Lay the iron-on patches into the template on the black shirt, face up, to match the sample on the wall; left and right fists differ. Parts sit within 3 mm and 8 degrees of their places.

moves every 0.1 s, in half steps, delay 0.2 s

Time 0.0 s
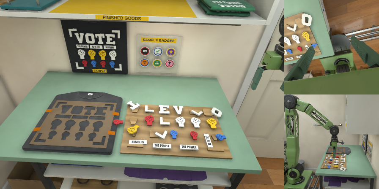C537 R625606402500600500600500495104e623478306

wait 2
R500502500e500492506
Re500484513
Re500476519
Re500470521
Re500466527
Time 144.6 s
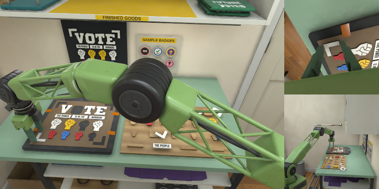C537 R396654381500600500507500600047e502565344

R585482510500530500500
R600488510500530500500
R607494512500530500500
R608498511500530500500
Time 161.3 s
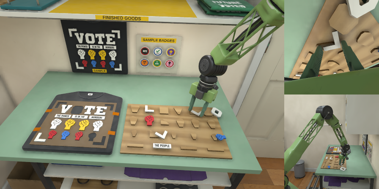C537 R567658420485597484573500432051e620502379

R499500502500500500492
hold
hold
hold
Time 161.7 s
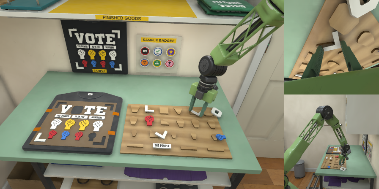C537 R567658420485597484573500432044e620502379

R500498500
R500492500
R500484500
R501476498
R500472500
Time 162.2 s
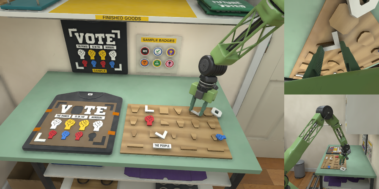C537 R567657420485597484573500432044e620502378

R494476498
R490482497
R493490496
hold
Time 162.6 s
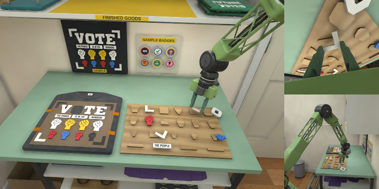C537 R566652420485597484573500432044e622499375

hold
R489498496503496499500
R476494490503492499500
R457492482504488499500
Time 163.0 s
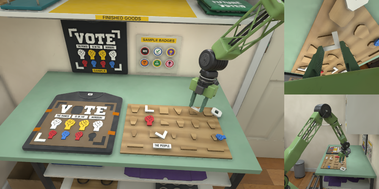C537 R566651419485598484573500432044e621499374

R443492476506486500500
R421494465506486500500
R408496461505484497500
R400498458505484497500
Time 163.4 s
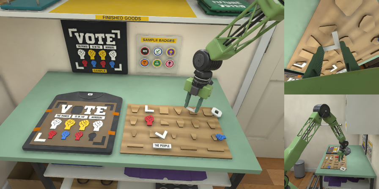C537 R555649415487598486579502439044e614499369

R400498458506484500500
R400498456506484500500
R400500456504484499500
R400502458504484499500
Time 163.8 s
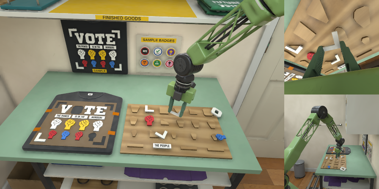C537 R534649406490599489586503449044e602503362

R400502458504484499500
R400498458506484500500
R400500458505484497500
R402500459505484497500
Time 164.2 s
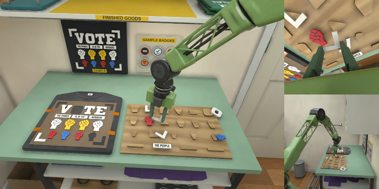C537 R515649398492599491591504458044e592508357

R400502456504484499500
R400500456504484499500
R402502459505484497500
R400506458505486497500
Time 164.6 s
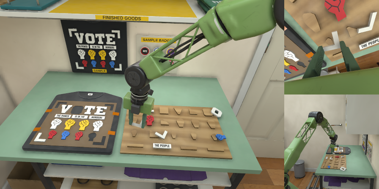C537 R491648388495600494596503471044e576518348

R402510459504484499500
R411516462504484499500
R425522470505484497500
R445524476503486497500
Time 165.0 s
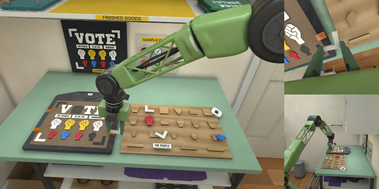C537 R473650380497600497598502481044e566527343

R459524483503488499500
R474516490502490501500
R485512493502494501500
hold
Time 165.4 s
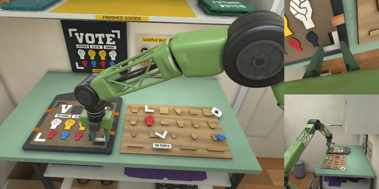C537 R460654375500600499600500492044e556538340

hold
hold
R500504500
R500510500
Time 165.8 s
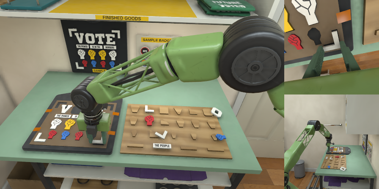C537 R458656374500600500600500494044e555539339

R500512500
R502510501
R502506501
R500506500
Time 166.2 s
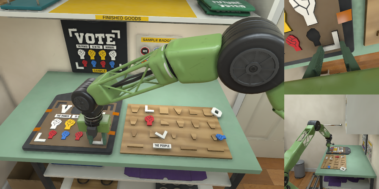C537 R458658374500600500600500494044e555540339

hold
hold
hold
R500500500500498500504
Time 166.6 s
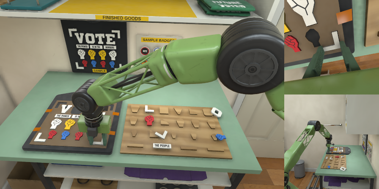C537 R458658374500600500600500494043e554540339

hold
hold
R500500500
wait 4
R500488500
R502476501
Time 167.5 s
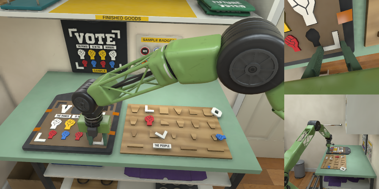C537 R458658374500600500600500495047e554540339

R510468501500492500500
R522468503499482502493
R543470503501474503500
R565476506501468503500
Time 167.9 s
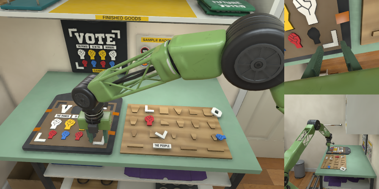C537 R460653374500600500600500499047e556538339

R584484505501464503500
R600490508501462504500
R607494506501462504500
R608496509501462503500
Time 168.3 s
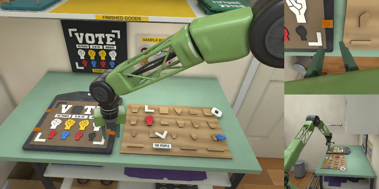C537 R477649375496600501596504527040e569521339

R606500508502464501500
R606500508503464503500
R606500508503464503500
R606498508503462503500
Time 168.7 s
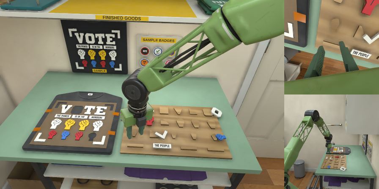C537 R501649377493600501585506552040e583508341

R606500510504462501500
R606500508504464501500
R606500508504464501500
R606498508503464503500
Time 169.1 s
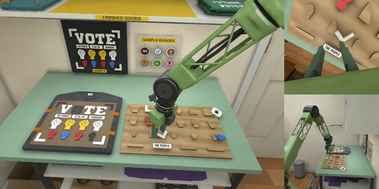C537 R523649379490599501567506574040e596498342

R606498508503464503500
R606500508504464501500
R606500508506462502500
R606500508506462502500
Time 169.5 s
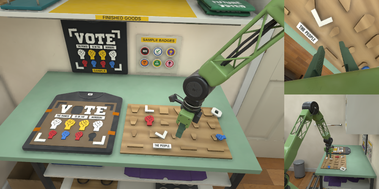C537 R544648381487599501548505588040e606492344

R605504507506464502500
R600510508506466502500
R586514506506466502500
R572516506504468501500
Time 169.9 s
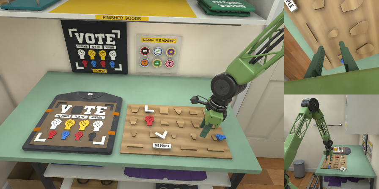C537 R569649383484599502520501598040e621485347

R557520505504470501500
R547522504506472502500
R535520501506476502500
R522516503504482501500
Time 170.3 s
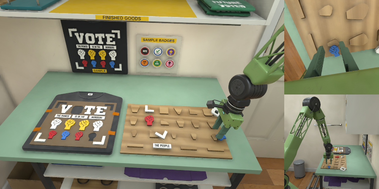C537 R582653384482598502497498600040e626484352

R512510502502488501500
R504504499
hold
R500500500
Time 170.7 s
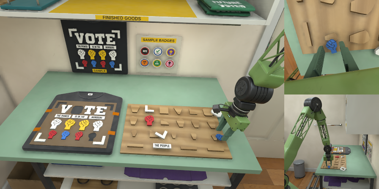C537 R585656384481598502488496599040e626485354

hold
R498502499
R498510499
R497514501
R497516501
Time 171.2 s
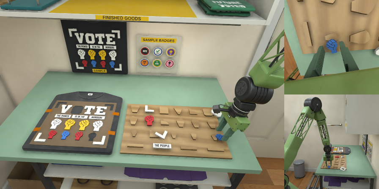C537 R585656384481598502488496599040e626485354

R498512499
R498510499
R498506499
hold
